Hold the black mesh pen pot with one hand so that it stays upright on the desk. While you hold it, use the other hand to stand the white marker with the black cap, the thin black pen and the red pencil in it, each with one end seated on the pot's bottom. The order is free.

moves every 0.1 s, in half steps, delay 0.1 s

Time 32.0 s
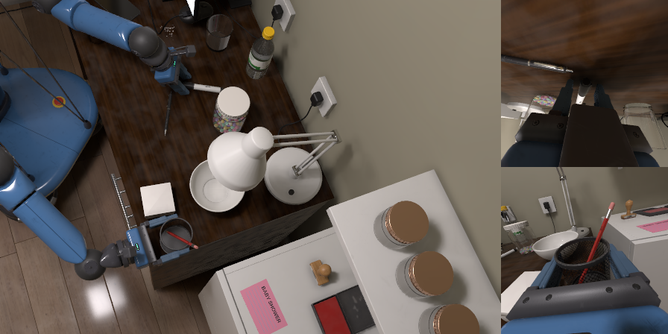C569 R511829314593505536536500407082e402791341 L510845427549587496507500600042e415813471

hold
L500500500500500500464
hold
hold
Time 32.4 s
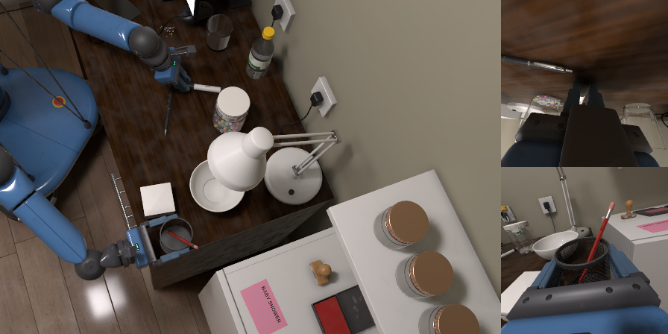C569 R511829314593505536536500407082e402791341 L510845427549587496507500600019e415813471

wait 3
L475496500501498502500
L449490494501496504500
L436482473501488510500
L434472448499478517500
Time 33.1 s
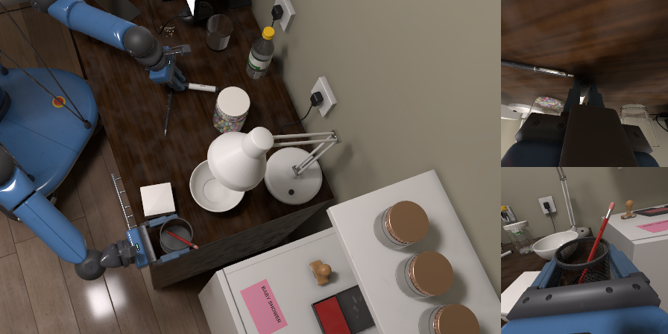C569 R511829314593505536536500407082e402791341 L504844427548587497506500600019e412814472

L453462423489468516500
L474458405477462512500
L488456401467458507500
L495454403461458503500
